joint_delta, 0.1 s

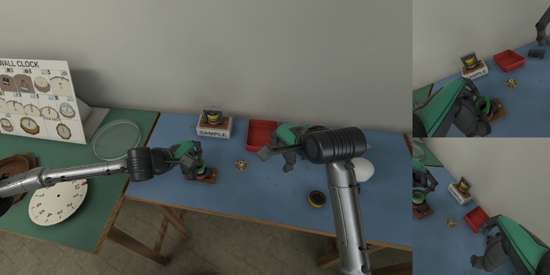R joints -2 47 38 122 58 -90 1, 418 -446 132, 0 0 -100, 100 2 0, 54, tips 15 12 124, 24 81 125, 6 81 125, -10 40 66, -21 39 59. L joints 84 4 -92 91 41 -60 87, 463 -224 59, -8 -34 -94, -96 29 -2, 23, tips 16 -21 106, 16 -73 108, 6 -44 66, -10 -42 59, -21 -40 53. Torso joints 215. Base. Camera 136 -278 617, 61 3 -79, -8 -99 -10

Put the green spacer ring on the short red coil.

Rt500501500i500500500m500500500l499500500 L498499498499497501501485t500497499i500503499m500500500r500500499l500500500
